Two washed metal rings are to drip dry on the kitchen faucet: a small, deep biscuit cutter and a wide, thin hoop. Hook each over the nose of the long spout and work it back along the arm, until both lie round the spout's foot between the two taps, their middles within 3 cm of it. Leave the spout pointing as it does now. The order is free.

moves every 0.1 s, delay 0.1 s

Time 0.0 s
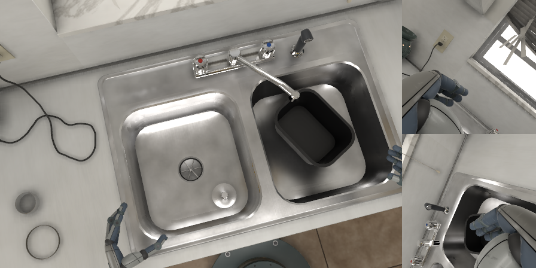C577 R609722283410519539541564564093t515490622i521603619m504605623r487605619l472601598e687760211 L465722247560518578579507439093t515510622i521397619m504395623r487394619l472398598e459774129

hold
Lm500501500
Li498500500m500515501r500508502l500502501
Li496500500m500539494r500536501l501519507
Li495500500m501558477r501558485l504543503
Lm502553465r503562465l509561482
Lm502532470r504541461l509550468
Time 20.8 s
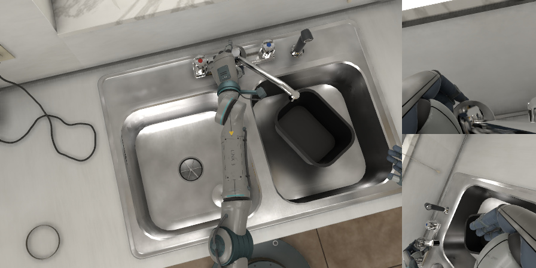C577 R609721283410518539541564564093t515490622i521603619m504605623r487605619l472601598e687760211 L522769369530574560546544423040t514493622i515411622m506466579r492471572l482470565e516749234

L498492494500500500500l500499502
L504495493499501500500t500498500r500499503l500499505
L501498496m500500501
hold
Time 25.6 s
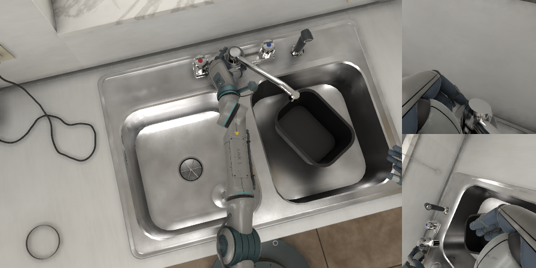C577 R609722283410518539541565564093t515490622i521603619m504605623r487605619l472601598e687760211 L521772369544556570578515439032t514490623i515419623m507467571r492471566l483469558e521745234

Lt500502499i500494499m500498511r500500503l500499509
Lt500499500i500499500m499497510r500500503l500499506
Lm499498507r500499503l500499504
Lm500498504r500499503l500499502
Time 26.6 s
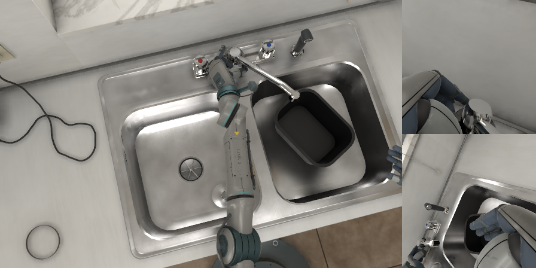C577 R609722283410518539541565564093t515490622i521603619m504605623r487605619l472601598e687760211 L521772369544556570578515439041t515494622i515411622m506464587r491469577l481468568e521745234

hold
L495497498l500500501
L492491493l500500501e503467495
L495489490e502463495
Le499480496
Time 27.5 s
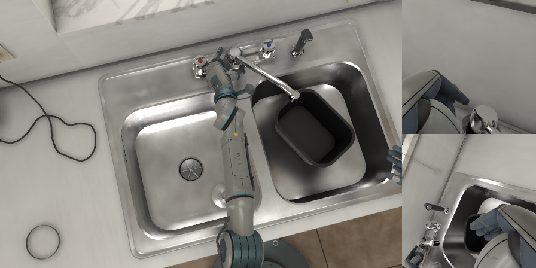C577 R609722283410519539541565564093t515490622i521603619m504605623r487605619l472601598e687760211 L518769366544556570578515439041t515494622i515411622m506464587r491468578l482468570e521733233

hold
Le495499499
hold
Le494500500
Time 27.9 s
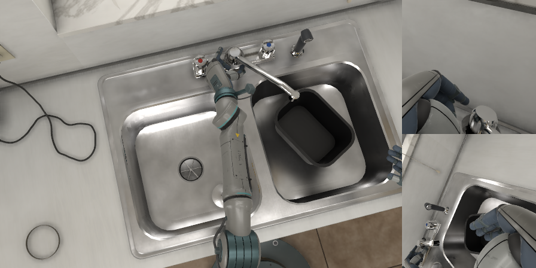C577 R609722283410518539541565564093t515490622i521603619m504605623r487605619l472601598e687760211 L519769366544556570578515439041t515494622i515411622m506464587r491468578l482468570e519733233

hold
Le493500500
L500501500
Le491501500
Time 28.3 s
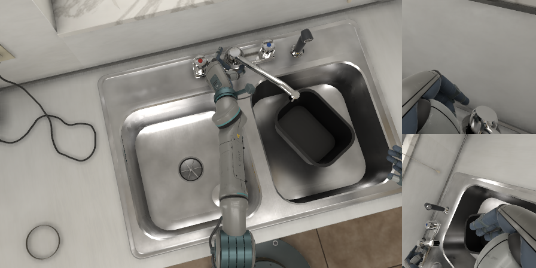C577 R609721283410518539541565564093t515490622i521603619m504605623r487605619l472601598e687760211 L519769366544556570578515439041t515494622i515411622m506464587r491468578l482468570e517733232

Le489501500
Le489501500
Le490503500
Le489504500
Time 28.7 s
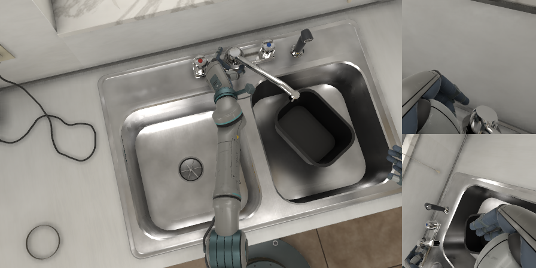C577 R609721283410518539541564564093t515490622i521603619m504605623r487605619l472601598e687760211 L519769367544556570578515439041t515494622i515411622m506464587r491468578l482468570e513733232

L499500500e488505500
Le488506500
L499501500e489508500
Le490508499
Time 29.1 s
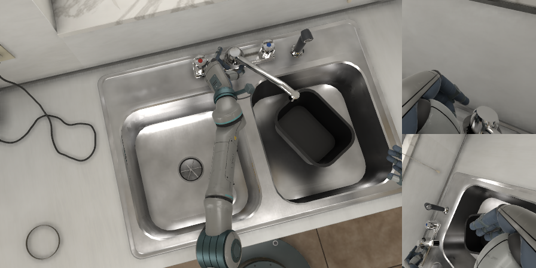C577 R609722283410519539541565564093t515490622i521603619m504605623r487605619l472601598e687760211 L519769366544556570578515439041t515494622i515411622m506464587r491468578l482468570e508736232

Le491509500
Le491511500
Le492511500
L497499497t500508500i500493498e486507498
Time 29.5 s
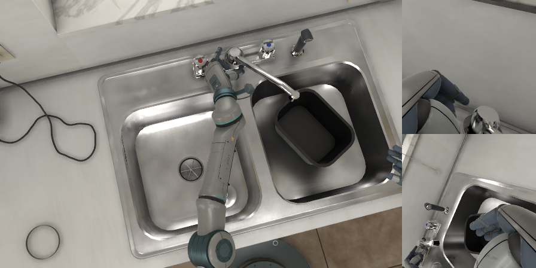C577 R609722283410518539541565564093t515490622i521603619m504605623r487605619l472601598e687760211 L519769366544556570578515439041t515494622i515411622m506464587r491468578l482468570e504740232

L488489486t500516500i500486496e467490490
L478480474500499499500e452476480
L471477465500497499500
L469480462499495499500
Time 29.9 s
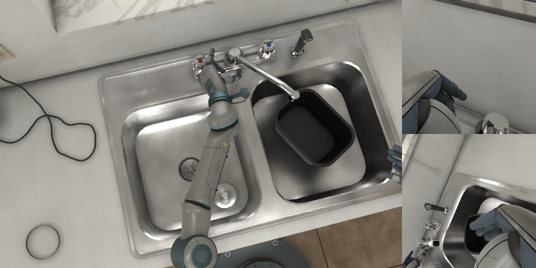C577 R609722284410518539541565564093t515490622i521603619m504605623r487605619l472601598e687760211 L514765361544556570578515439060t515507622i515400620m506464587r491468578l482468570e491736228

L468483461498492498500
L467486461497490498500
L466488460497489498500
L466490460497489498500
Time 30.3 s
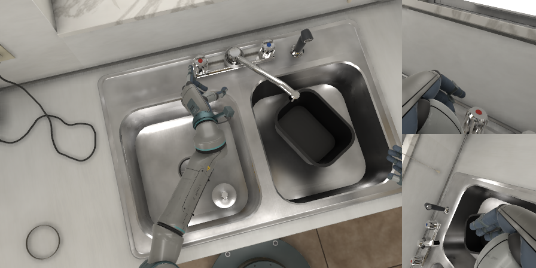C577 R609722283410518539541565564093t515490622i521603619m504605623r487605619l472601598e687760211 L500756344536556574585513449064t515510622i515397619m506464587r491468578l482468570e473727214

L465492460496489498500e475493469
L465493460496488498500
L464494461496488498500
L464495461497489498500
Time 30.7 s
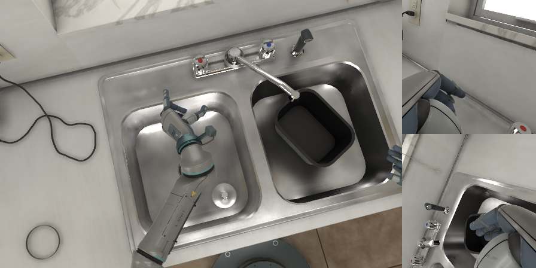C577 R609721283410518539541565564093t515490622i521603619m504605623r487605619l472601598e687760211 L486752329526558577592509462064t515510622i515397619m506464587r491468578l482468570e462723200

L465497460497489498500
L464498460496488498500
L464498461496488498500e486506469
L465499461496488498500
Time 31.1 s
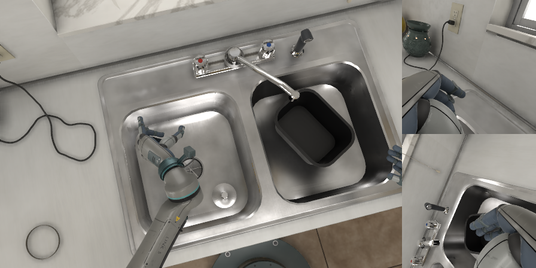C577 R609722283410518539541565564093t515490622i521603619m504605623r487605619l472601598e687760211 L468749309513560579598505480064t515510622i515397619m506464587r491468578l482468570e455722185

L464500460497488498500
L464501460497489498500
L464503460496489498500
L464503460496488498500
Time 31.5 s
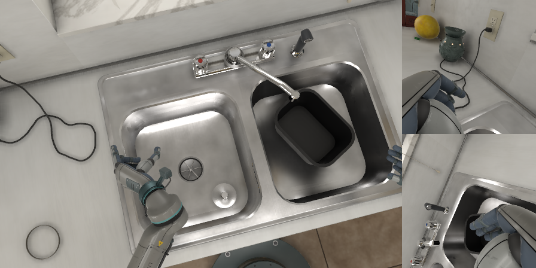C577 R609722283410518539541565564093t515490622i521603619m504605623r487605619l472601598e687760211 L453748291501563578600502497064t515510622i515397619m506464587r491468578l482468570e450726171

L465504461496488497500
L464504461497488497500
L464505461497488498500
L464506460496488498500
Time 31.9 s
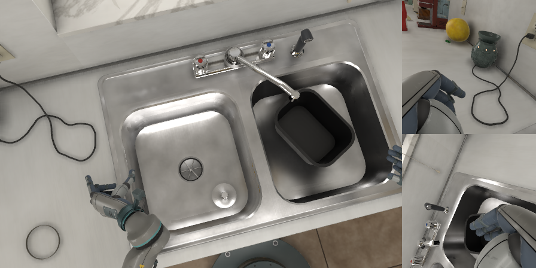C577 R609722283410518539541565564093t515490622i521603619m504605623r487605619l472601598e687760211 L437749274490566575599499514064t515510622i515397619m506464587r491468578l482468570e447734158

L465507461497489498500
L465508461497489498500
L466509461497488498500
L467510461497488498500
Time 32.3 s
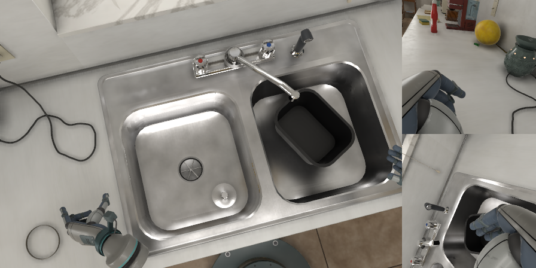C577 R609722283410518539541565564093t515490622i521603619m504605623r487605619l472601598e687760211 L423751258481568570596498529064t515510622i515397619m506464587r491468578l482468570e447744148

L468512460497489498500
L470514459497489498500
L472517459497488499500e507520483
L473521462497489499500
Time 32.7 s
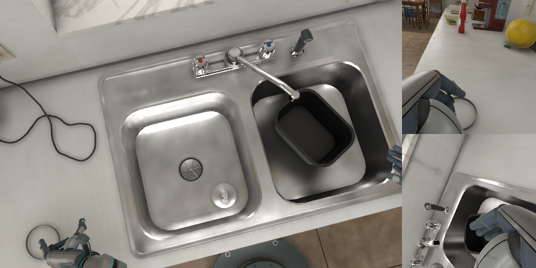C577 R609722283410518539541565564093t515490622i521603619m504605623r487605619l472601598e687760211 L407756238471572563589496546064t515510622i515397619m506464587r491468578l482468570e449755139

L477525469498493499500
L481527477499496500500
L488524487e508516491
L495517496500499500500
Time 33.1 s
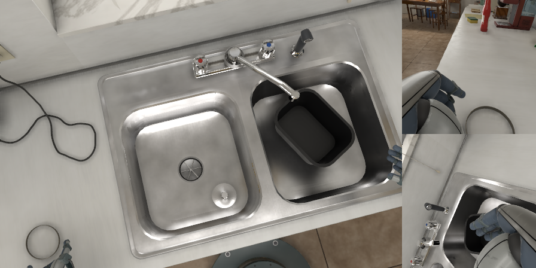C577 R609721283410518539541565564093t515490622i521603619m504605623r487605619l472601598e686760211 L397766224465574557583497556064t515510622i515397619m506464587r491468578l482468570e453764132

L499509500
hold
hold
L499500501
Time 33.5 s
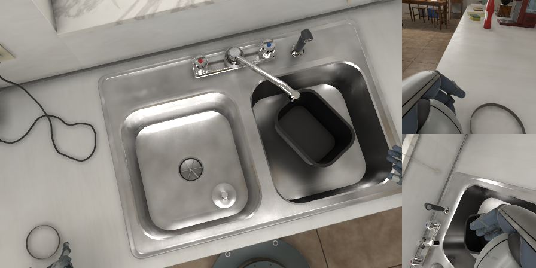C577 R609722283410519539541565564093t515490622i521603619m504605623r487605619l472601598e687760211 L395771223464574557582496557064t515510622i515397619m506464587r491468578l482468570e455766131

L494504506
L488508512
L486512515
L486514515
